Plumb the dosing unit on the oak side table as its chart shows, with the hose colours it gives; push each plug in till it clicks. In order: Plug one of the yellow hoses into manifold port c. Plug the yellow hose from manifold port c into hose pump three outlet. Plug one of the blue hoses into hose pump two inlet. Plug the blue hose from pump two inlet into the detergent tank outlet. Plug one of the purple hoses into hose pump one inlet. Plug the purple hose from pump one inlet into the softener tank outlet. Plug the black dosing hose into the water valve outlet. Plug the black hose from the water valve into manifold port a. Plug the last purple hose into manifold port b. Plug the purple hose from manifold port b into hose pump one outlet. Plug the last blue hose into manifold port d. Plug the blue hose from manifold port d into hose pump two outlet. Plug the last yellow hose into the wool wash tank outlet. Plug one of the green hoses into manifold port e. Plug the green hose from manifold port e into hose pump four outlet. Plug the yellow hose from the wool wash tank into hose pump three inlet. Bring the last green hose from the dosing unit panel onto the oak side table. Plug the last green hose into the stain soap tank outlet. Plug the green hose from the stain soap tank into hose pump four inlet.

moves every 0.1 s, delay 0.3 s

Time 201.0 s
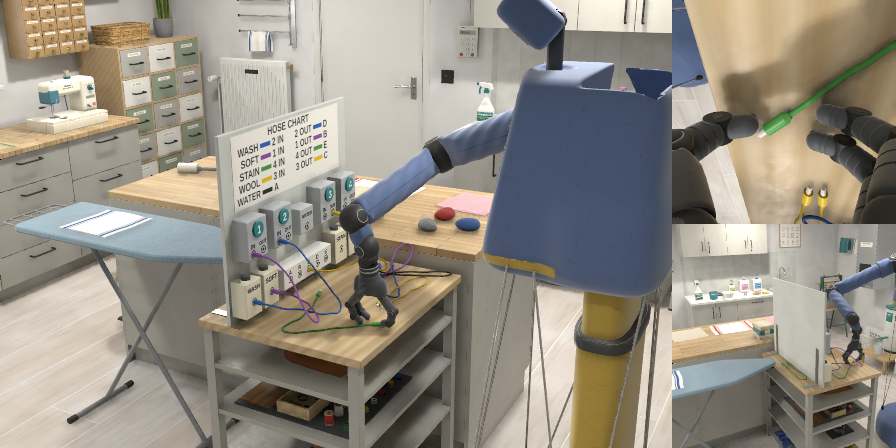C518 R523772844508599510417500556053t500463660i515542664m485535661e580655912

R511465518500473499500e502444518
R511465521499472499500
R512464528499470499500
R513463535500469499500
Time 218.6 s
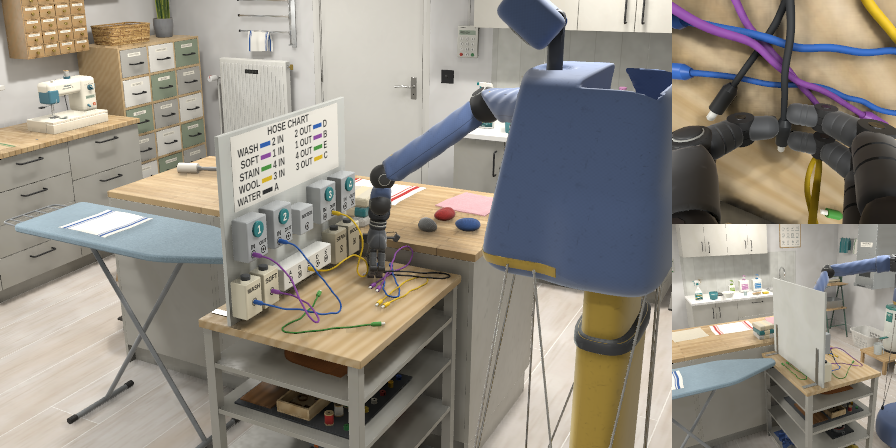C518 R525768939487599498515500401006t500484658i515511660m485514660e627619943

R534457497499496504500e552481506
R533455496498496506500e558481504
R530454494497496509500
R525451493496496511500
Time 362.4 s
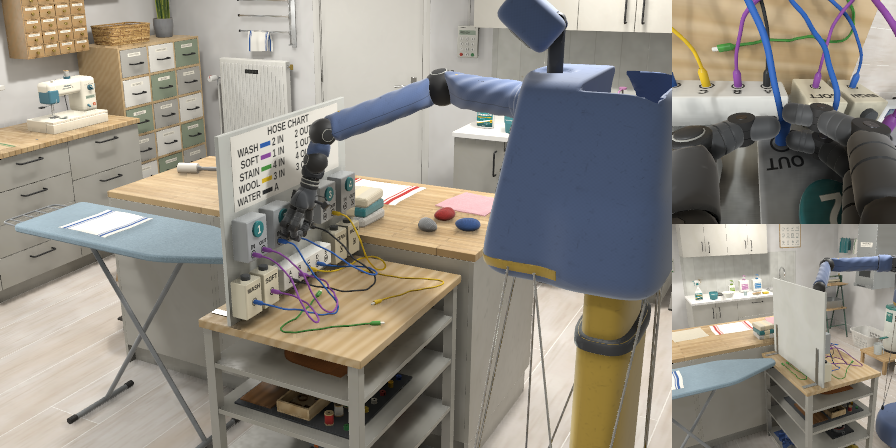C518 R460717890471595493453479414003t500485658i515507661m485513660e583604927

R497498500t500516490i500486491m500485492
R501498498t500506495i500498495m500495495
Rt500494500i500512498m500506498
R501498498t500490502i500515499m500510500
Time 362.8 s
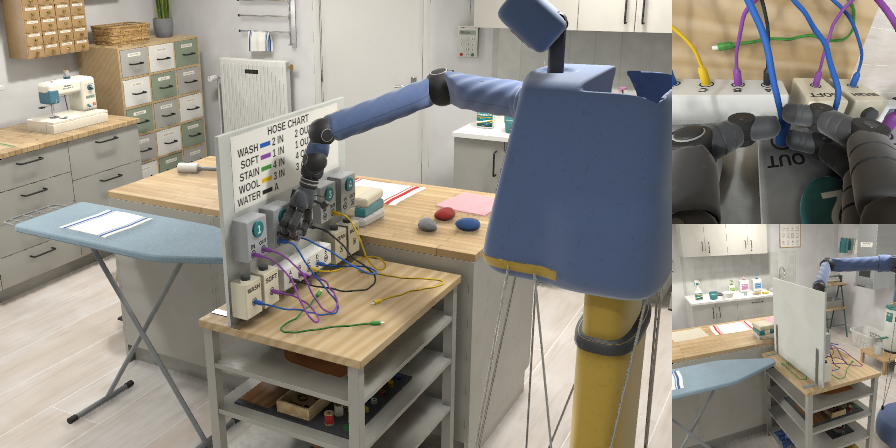C518 R460717890471595493453479414003t500485658i515507661m485513661e584604927

R504497496t500489503i500515499m500511501
R507497494t500493501i500509500m500507501
R510497493t500498499i500503500
R511497493t500501499
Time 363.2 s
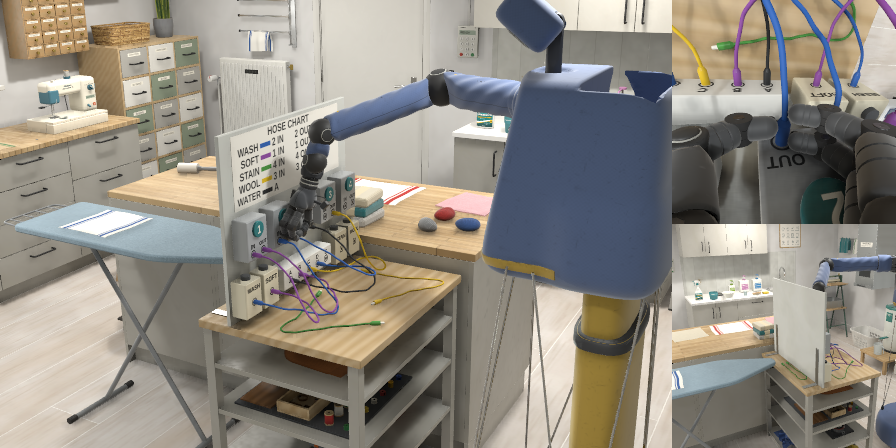C518 R460718890471595493453479414018t500478659i515518660m485519659e584604927

R511495493
R510494494
R506495496m500499500
hold
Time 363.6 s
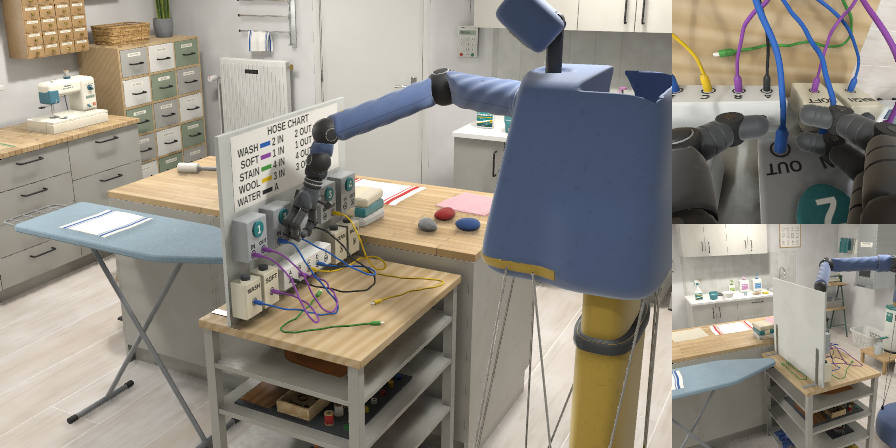C518 R464717888471595493453479414027t500475659i515524660m485524660e587604929

R501498498
hold
hold
hold
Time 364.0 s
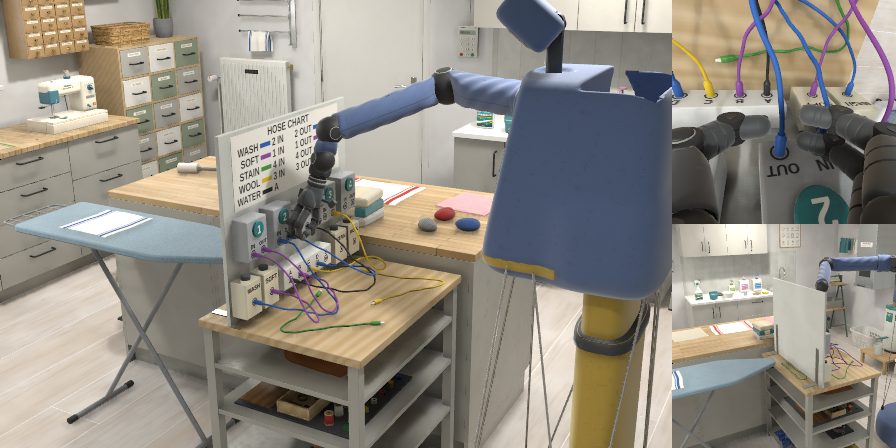C518 R466716887471595493453479414026t500475659i515524660m485523660e588603930

hold
R501498499
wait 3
R508489497e505493503
R516479495501500499500
R527471496505500497500
R535471498509500494500
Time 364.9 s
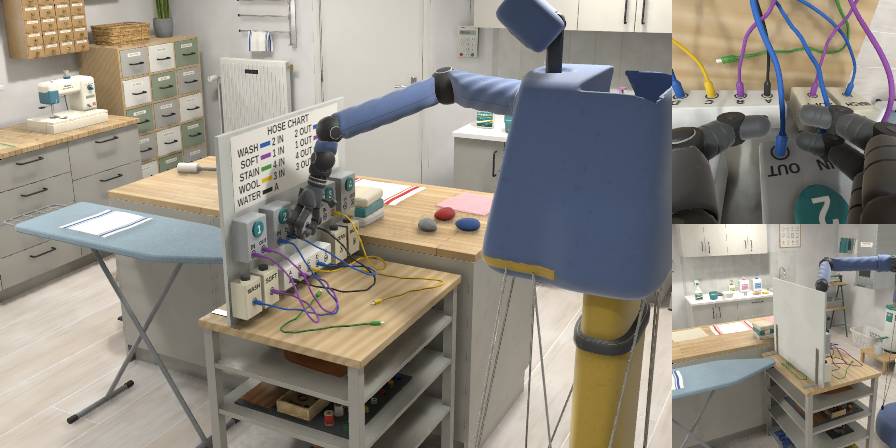C518 R467715887471595493453479414026t500475659i515524660m485523660e590602930

R539470506511500493500
R540475514510500492500e509474502
R538484526507500494500e518482506
R534492536504500496500e528492511
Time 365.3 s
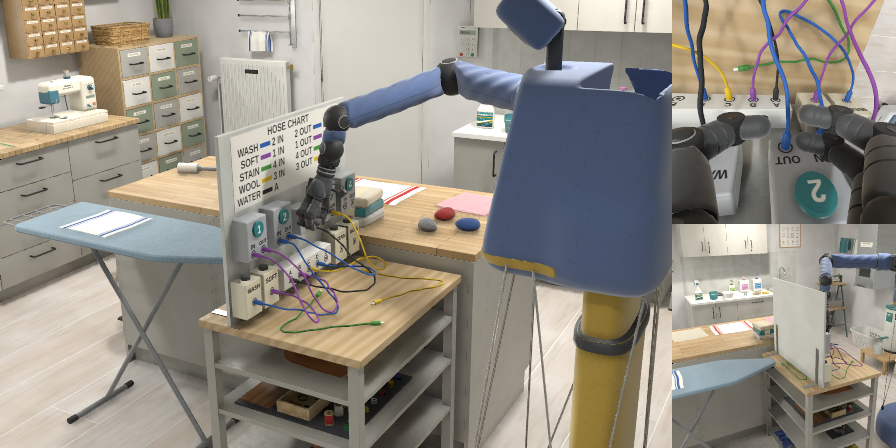C518 R477705887474597499452487413026t500475659i515524660m485523660e593595932

R532497542501500497500e535500514
R531499542e538501514
R530499542500500498500
R530498541
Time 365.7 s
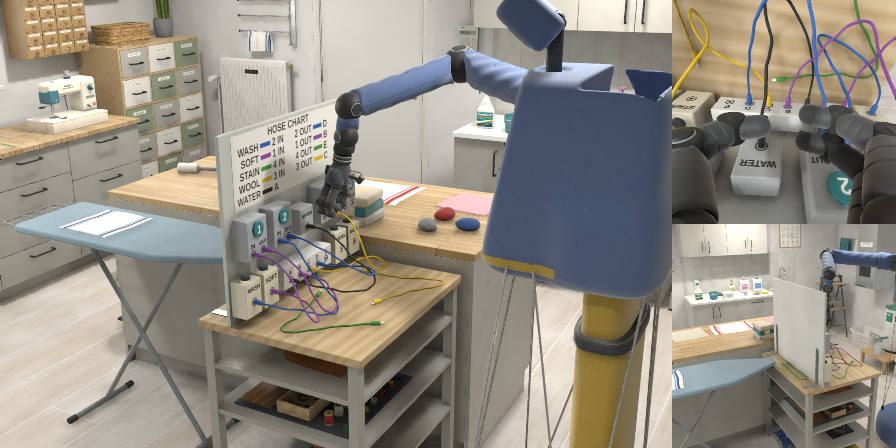C518 R495698900482598510452500412026t500475659i515524660m485523660e606587937

R530499541500500499500
R530500542500500499500e537505509
R529502542500500499500e534503507
R528506541500500499500e532506506
